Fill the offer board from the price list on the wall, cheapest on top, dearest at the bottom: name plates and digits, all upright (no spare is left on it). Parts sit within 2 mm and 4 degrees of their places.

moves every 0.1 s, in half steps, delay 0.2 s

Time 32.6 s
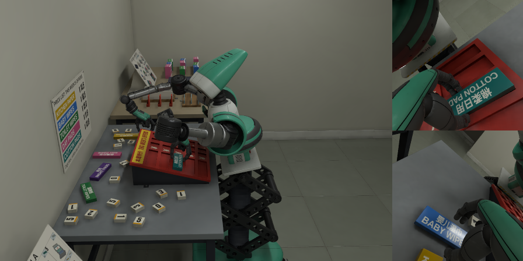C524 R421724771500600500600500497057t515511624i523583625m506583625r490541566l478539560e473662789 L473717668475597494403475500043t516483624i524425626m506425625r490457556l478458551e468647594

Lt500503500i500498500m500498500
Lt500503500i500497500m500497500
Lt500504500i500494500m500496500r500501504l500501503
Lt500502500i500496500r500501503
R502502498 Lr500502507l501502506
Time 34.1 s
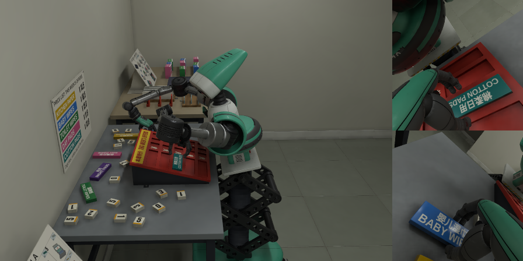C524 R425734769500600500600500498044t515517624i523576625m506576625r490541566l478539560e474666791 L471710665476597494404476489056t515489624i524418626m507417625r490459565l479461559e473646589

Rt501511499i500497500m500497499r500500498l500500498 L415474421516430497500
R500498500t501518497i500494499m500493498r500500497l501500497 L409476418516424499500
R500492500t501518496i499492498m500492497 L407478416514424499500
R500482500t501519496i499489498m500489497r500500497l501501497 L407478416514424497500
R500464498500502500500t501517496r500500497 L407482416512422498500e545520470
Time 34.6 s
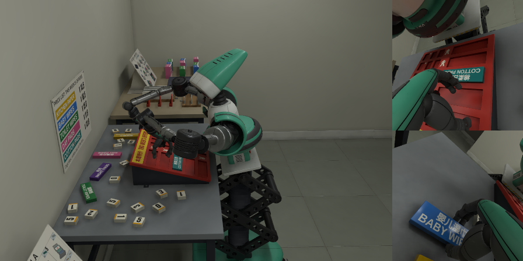C524 R425733769500600500600500497041t515519624i524575625m506575625r490540564l479539557e474666791 L449702645482598496429484432057t515489624i524418626m507417625r490459565l479461560e490655569

R502446496500504500500i499490499m500490498l500500498 L406486414512422498500e537514478
R503426486500512500500r500500497l500500498e510466504 L406496414510422500500e525514483
R507410476500522500500i499492499m500491498l500500498 L407506416510422500500e518516489
R508396462500534502500t501516497m500492498r500501497l500501498 L407516416510422498500e512510494
R512398449500544504500r500501497l500501498 L407526416508422498500
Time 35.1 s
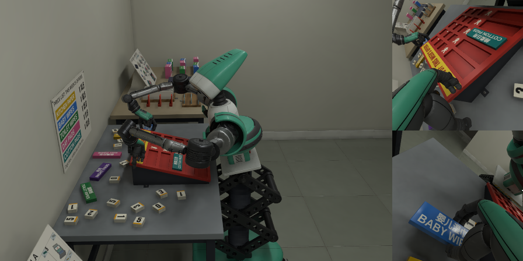C524 R425717766499600500599501489041t515518624i523574626m507574625r490540559l479540554e476659792 L425700622488599497492496400057t515489624i524418626m507417625r490459565l479461560e499660564

R515412435498556504500t501514498i500493499l500501498 L407530418506424498500
R517436423496566504500m499493498r500501498 L407532420506424498500
R519462415494574504500l500501499e533486523 L407534420504422498500
R520482409494580506500t501513498i499494499r499501499e541488528 L407534420504422498500
R522494405492582506500m500494499r499501499 L409532420502424498500
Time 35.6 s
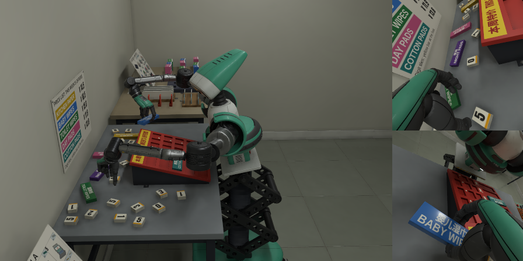C524 R429697748495600501580505440041t515518624i524574626m506574625r490542556l478542551e482653795 L400708599495600499559502420057t515489624i524418626m507417625r490459565l479461560e497661564

R522502403490584506500 L409536420502424498500e453488526
R520502403490584508500r500501500 L409532424500426498500e443488538
R522502405488584508500t501512498 L415532429498432498500e440504542
R522502405488582508500 L434538447498446500500e445518536
R520504407486578509500 L453538464498462500500
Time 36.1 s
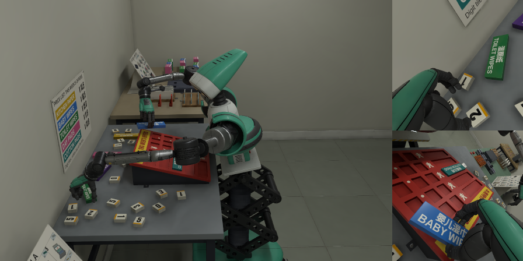C524 R434697722489599502516503401041t515518624i524574626m506575626r490543556l478542551e492652802 L377717578500600500597500475057t515489624i524418626m507417625r490459565l479461560e483661573

R521504415486570507500 L471528481498478500500
R519502425488562506500 L486516497
R517504431488558506500 L494510502498498502500
R517506431488556506500e472454457 L498506502
R517506431488554506500e454472450
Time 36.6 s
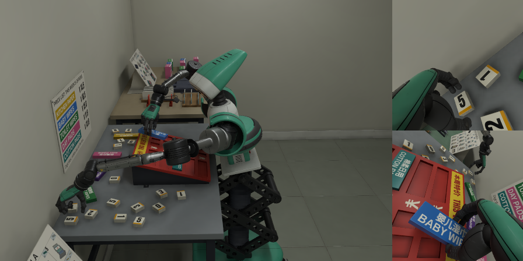C524 R439698701484599501454494411041t515518624i524574626m506574626r490543556l478542551e493641797 L370724572500600500600500494057t515489624i524418626m507417625r490459565l479461560e477664577

R517506429488558506500e433484437
R519506419486566507500e416484405
R520506409482574507500e415470365
R520508405480576507500e427462335
R520510409482572509500e449466324 L500498498
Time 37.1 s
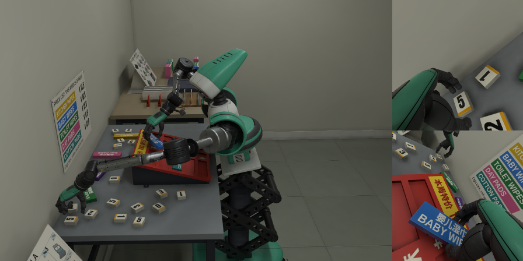C524 R443700681479598501414482453041t515518624i524574626m506574626r490543556l478542551e475634775 L370724573500600500600500494057t515489624i524418626m507417625r490459565l479461560e477664577

R517516425486558507500
R512522447490542504500
R503518474492524502500
R500516490496510500500
R498508498
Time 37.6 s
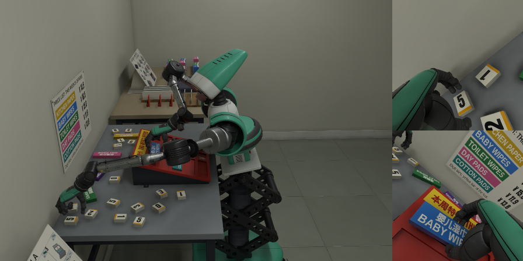C524 R446704664474597500403474499041t515518624i524574626m506574626r490543556l478542551e467631742 L370724572500600500600500494057t515489624i524418626m507417625r490459565l479461560e477664578

hold
R500500500500500500500
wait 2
R496506504
R490512508500502502500
R488512506
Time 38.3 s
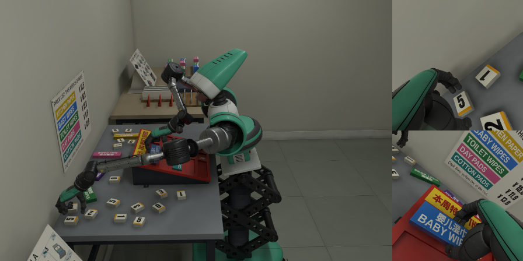C524 R445705664474597500403474500041t515518624i524574626m506574626r490543556l478542551e466632741 L370724572500600500600500494057t515489624i524418626m507417625r490459565l479461560e477664578

R492510502
R494508500
R494508500
R496506500
R500506500t500511498i500495499m500494498
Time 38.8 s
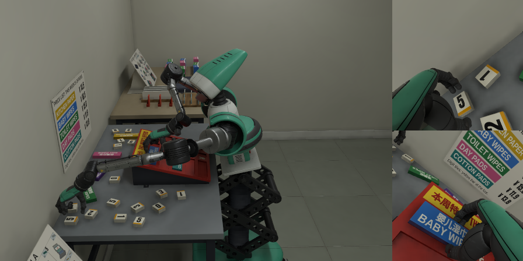C524 R442708665474596501404474501041t515518624i524574626m506574626r490543556l478542551e465634741 L370724572500600500600500494057t515489624i524418626m507417625r490459565l479461560e477664578

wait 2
Rt500513498i499494499
Rt500515498i499493499m500493498
Rt500512498i499495499m500495498 L500500498
Rt500504500i500498500m500498500 L492510490500498500500
Rt500499500i500501500m500501500 L483522485
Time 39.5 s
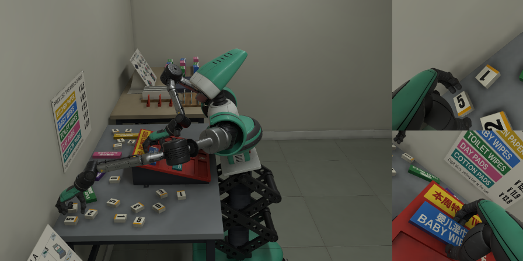C524 R442710665474596501404474501041t515518624i524574625m507574625r490543556l478542551e465634741 L370724572500600500600500494057t515489624i524418626m507417625r490459565l479461560e477664578

Rt500498500i500501500m500501500 L485528487
R502498502t500498500i500502500m500502500 L494528492t500497500i500502500m500503500
R504494502t500498500i500503500m500502500 L498520498t500495500i500508500m500505500
R504490500t500496500i500505500m500505500r500499501l500499501 L500512500t500495500i500506500m500505500
R504488500t500497500r500499502l500500503e506490502 L500506500t500495500i500505500m500505500
